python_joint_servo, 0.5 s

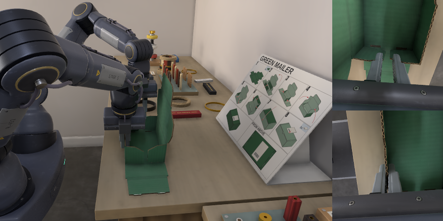R joints 19 34 55 113 -39 56 -33, 380 -42 38, 0 26 -97, 100 0 0, 3. L joints 16 37 54 100 -48 76 -35, 436 98 64, 3 0 -100, -100 1 -3, 17. Torso joints 393. Base. Camera 371 -760 445, 16 91 -39, 99 -16 4
right.servo_j([0.328, 0.594, 0.961, 1.972, -0.684, 0.978, -0.569])
right.gripper.move(0.003)
left.servo_j([0.274, 0.641, 0.940, 1.751, -0.838, 1.322, -0.613])
left.gripper.move(0.017)
torso.move(0.393)
base.move(0.000, 0.000, 0.000)

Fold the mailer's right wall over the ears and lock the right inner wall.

right.servo_j([0.339, 0.576, 0.976, 1.967, -0.666, 0.994, -0.582])
right.gripper.move(0.020)
left.servo_j([0.277, 0.654, 0.931, 1.755, -0.849, 1.308, -0.612])
left.gripper.move(0.019)
